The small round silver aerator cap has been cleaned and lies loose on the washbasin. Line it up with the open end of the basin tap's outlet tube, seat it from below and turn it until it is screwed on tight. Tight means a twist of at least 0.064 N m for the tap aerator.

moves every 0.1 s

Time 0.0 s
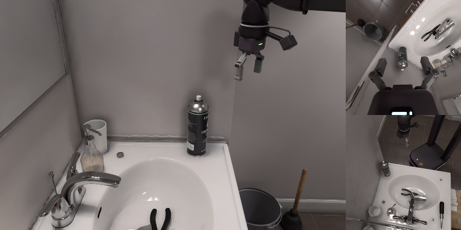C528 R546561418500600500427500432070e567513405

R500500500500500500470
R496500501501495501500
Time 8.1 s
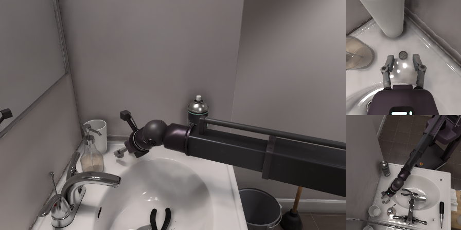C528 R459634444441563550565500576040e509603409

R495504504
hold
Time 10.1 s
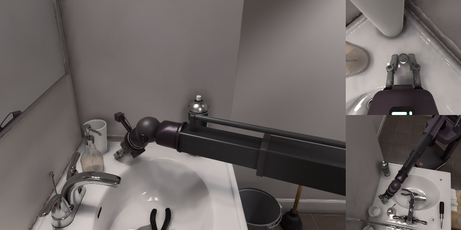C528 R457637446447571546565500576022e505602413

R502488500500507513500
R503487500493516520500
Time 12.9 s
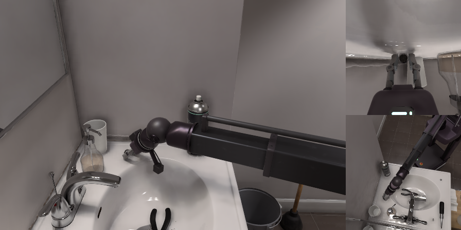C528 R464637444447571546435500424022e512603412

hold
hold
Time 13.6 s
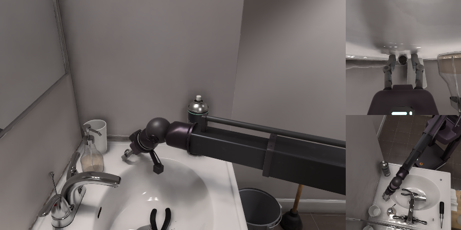C528 R464638444448572545435500424033e512603412

R500488500e500488500
R500480500e500481500
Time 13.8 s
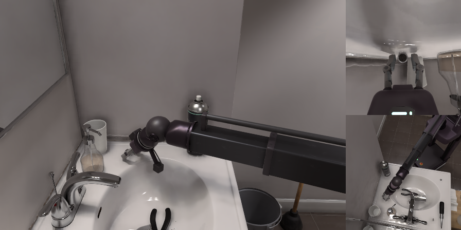C528 R464636444448572545435500424033e512600412

R500475500e501478500
R500474500e501478500
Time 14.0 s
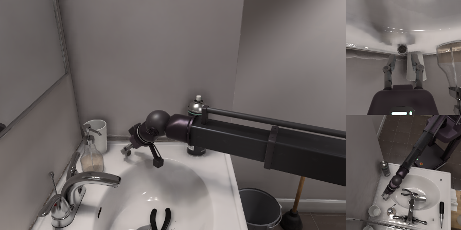C528 R464631444447572545435500424033e512596412

R500477500e500478500
R500483500e499482501
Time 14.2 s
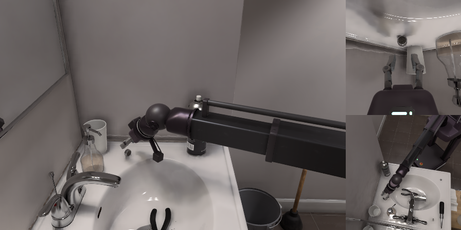C528 R464626444447572545435500424033e512590412

hold
hold
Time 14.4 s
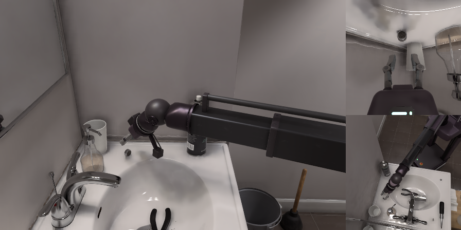C528 R464623444448572545435500424033e512588412

R499502500499500499504
R499506501497500496500
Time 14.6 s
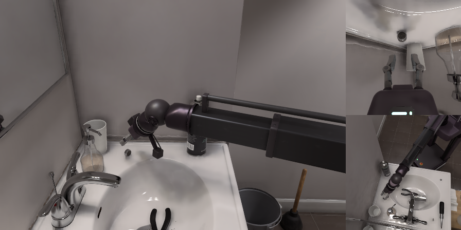C528 R464624444448573545435500424034e512589412

R499511502493500492500
R498518503488500487500
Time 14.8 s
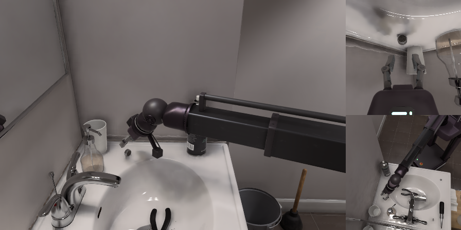C528 R464626445452577541435500424037e509589414

R498521503485500483500
R498520502484500481500
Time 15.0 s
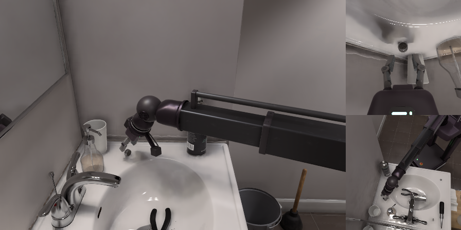C528 R464631445462587532435500424037e504589419

R498517502483500480500
R499513502483500480500
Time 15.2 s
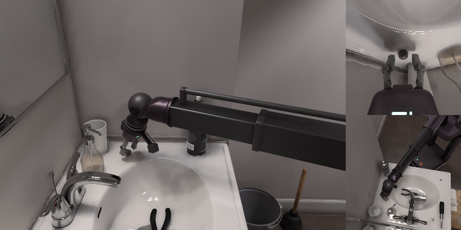C528 R463635446475595521435500424037e497589424

R499509501483500481500
R499504500486500484500
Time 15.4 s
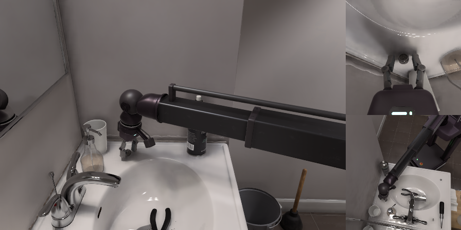C528 R463637446489599509435500424037e490589430

R499501500490500489500
R500500500495500494500
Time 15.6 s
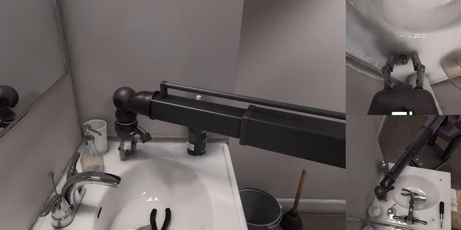C528 R463637446498600501435500424037e485588434

hold
hold
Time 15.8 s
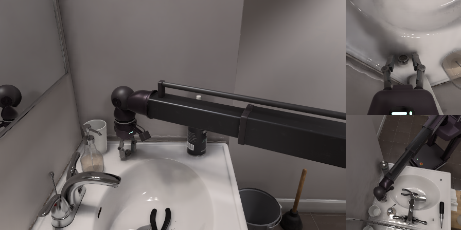C528 R463637446500600500435500424037e484588434

R501500500
R501500499500500500463
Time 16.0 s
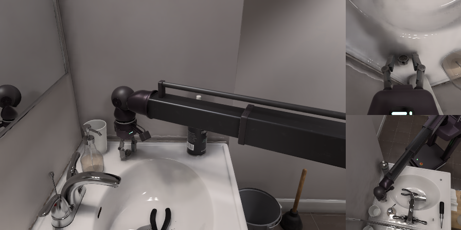C528 R463637446500600500435500424037e485588434

R501500499
hold
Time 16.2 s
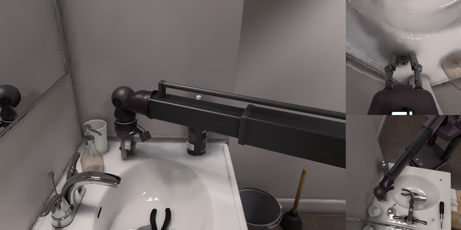C528 R463637446500600500435500424023e485588434

hold
hold
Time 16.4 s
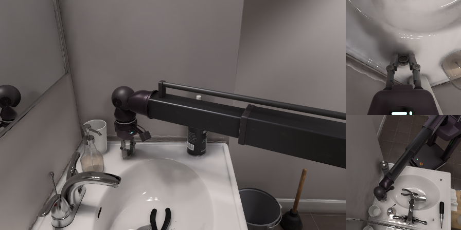C528 R463637446500600500435500424022e485588434

hold
hold
hold
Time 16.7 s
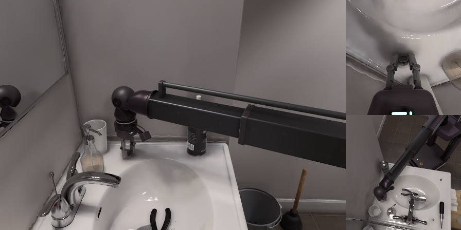C528 R463637446500600500435500424022e485588434

R501500497506501500500
R502499492514503500500
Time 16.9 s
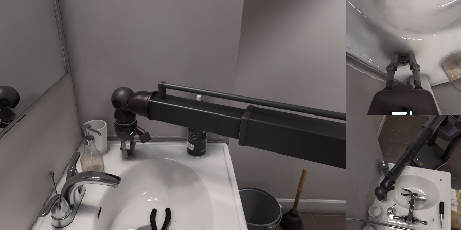C528 R463637445500600506434505425022e485588432

R503496484522506501500
R504490478527507503500
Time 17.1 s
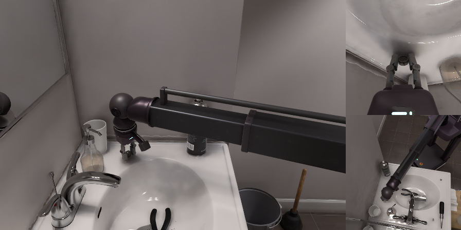C528 R464636441500597523430517430022e486588423

R505484473529507507500
R505479469529506510500
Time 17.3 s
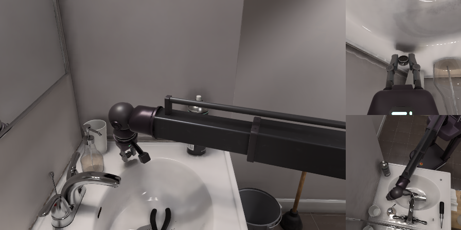C528 R465632435496590544426527439022e489588408

R504475465528505513500
R504471462526504516500
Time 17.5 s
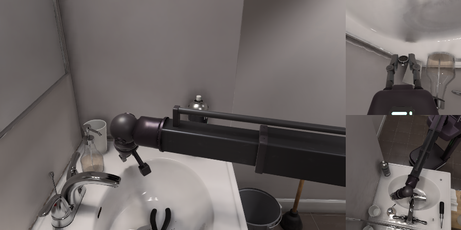C528 R466627427489578561421530447022e494588393

R504468459525502518500
R504465456523499520500
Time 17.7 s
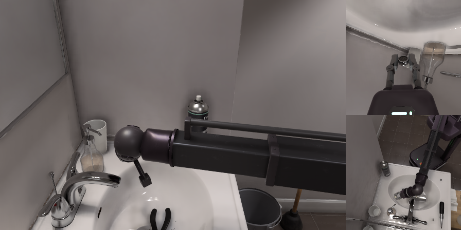C528 R467620418479564574416528453022e499588379

R504462454521497522500
R505460453520495524500
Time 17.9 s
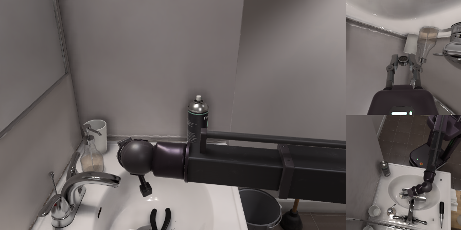C528 R468611408468548582414520454022e506588367

R505459453519492524500
R504460453517490523500
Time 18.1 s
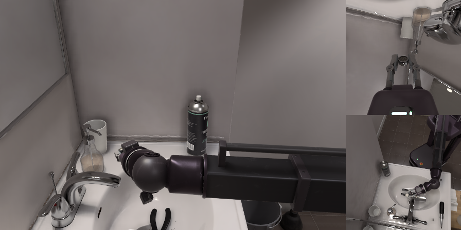C528 R469603397456530585414512451022e513589356

R505461453515488521500
R505463456514488519500
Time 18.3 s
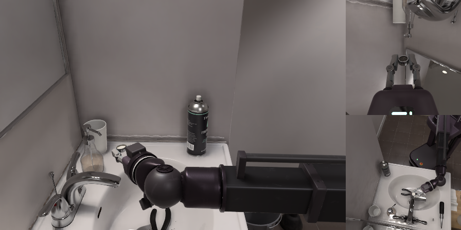C528 R470595387445513582417504444022e520589347

R504472467510490514500
R502482479506493509500
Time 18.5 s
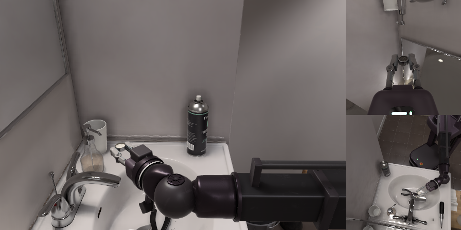C528 R471590381439503579421501439022e525589342

R501491491503496504500
hold
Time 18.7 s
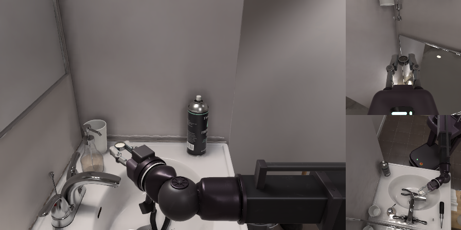C528 R471589379437500578422500437022e526589341

hold
R499500501500500500500
hold
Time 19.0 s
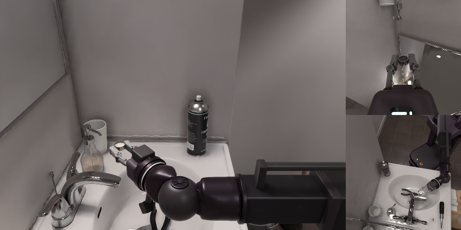C528 R471589380437500578422500437022e526589341

R500500500
R500502500
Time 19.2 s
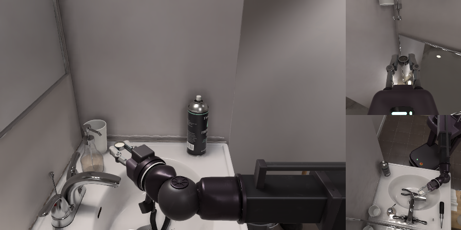C528 R471589380437500578422500437022e526589341

R500508500e500508500
R500516500e500516500
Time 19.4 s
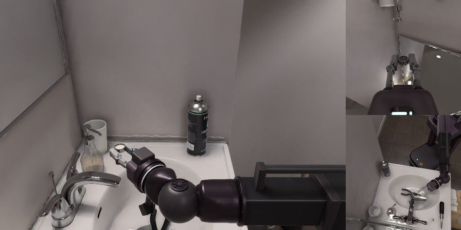C528 R471591380437500578422500437022e526590341

R500524500e500521500
R500528500e500523500
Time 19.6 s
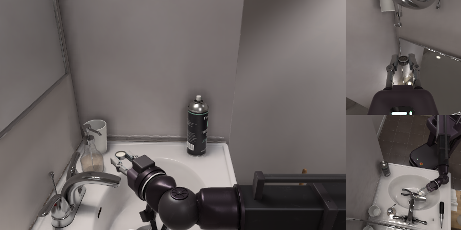C528 R471595380437501578422500437022e526594341

R500527500e500522500
R500526500e500522500
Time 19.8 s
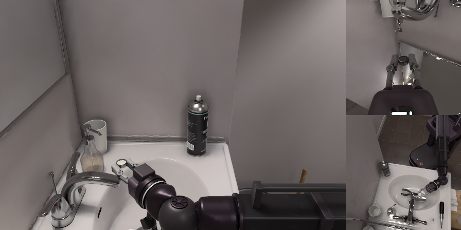C528 R471600380437502578422500437022e526600341

R500524500e500522500
R500517500e500521500
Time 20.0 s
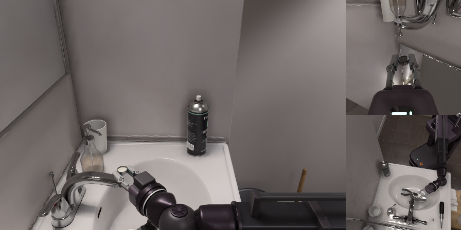C528 R471605379437502578422500437022e526605341

R500508500e500512500
hold
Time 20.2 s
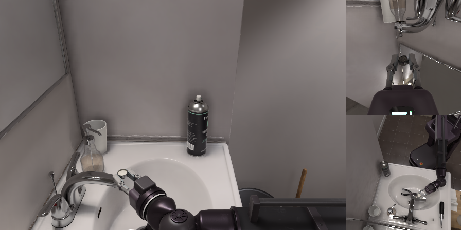C528 R471608379437500578422500437022e526608341

hold
hold
hold
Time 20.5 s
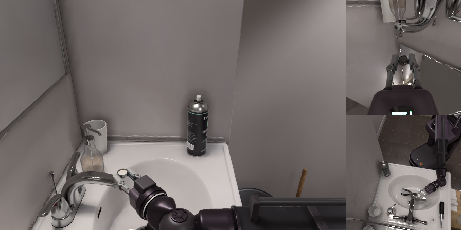C528 R471607379437500578422500437022e526607341

R500502500
R500508500e500509500
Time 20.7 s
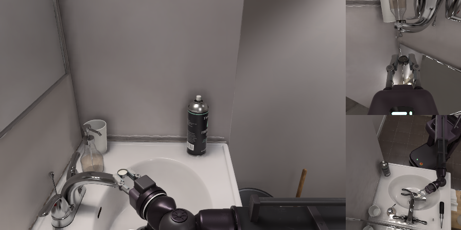C528 R471608379437500578422500437022e526608341

R500517500e500516500
R500524500e500521500
